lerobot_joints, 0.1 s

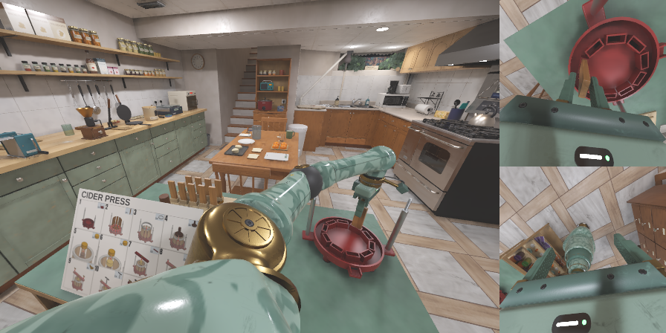R joints 151 93 -120 131 -129 141 -159, 298 -395 270, 0 1 -100, -57 -82 -1, 110. L joints 76 57 -55 48 109 -117 -29, 516 588 131, 0 0 -100, -81 -58 0, 26. Torso joints 344. Base. Head 86 25. Camera 71 92 563, 6 90 -43, 100 -7 0
{"right_j1.pos": 151.4, "right_j2.pos": 92.8, "right_j3.pos": -120.0, "right_j4.pos": 131.0, "right_j5.pos": -129.3, "right_j6.pos": 141.3, "right_j7.pos": -158.5, "right_grip.pos": 100, "left_j1.pos": 75.9, "left_j2.pos": 57.3, "left_j3.pos": -54.6, "left_j4.pos": 47.6, "left_j5.pos": 109.2, "left_j6.pos": -117.4, "left_j7.pos": -29.0, "left_grip.pos": 24, "t1.pos": 343.7, "forward.pos": 0.0, "left.pos": 0.0, "turn_left.pos": 0.0, "pan.pos": 85.9, "tilt.pos": 25.3}

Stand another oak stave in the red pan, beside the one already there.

{"right_j1.pos": 151.3, "right_j2.pos": 92.8, "right_j3.pos": -120.0, "right_j4.pos": 131.0, "right_j5.pos": -129.3, "right_j6.pos": 141.3, "right_j7.pos": -158.5, "right_grip.pos": 100, "left_j1.pos": 75.8, "left_j2.pos": 57.4, "left_j3.pos": -54.5, "left_j4.pos": 47.9, "left_j5.pos": 109.3, "left_j6.pos": -117.4, "left_j7.pos": -28.9, "left_grip.pos": 24, "t1.pos": 343.7, "forward.pos": 0.0, "left.pos": 0.0, "turn_left.pos": 0.0, "pan.pos": 85.8, "tilt.pos": 25.3}
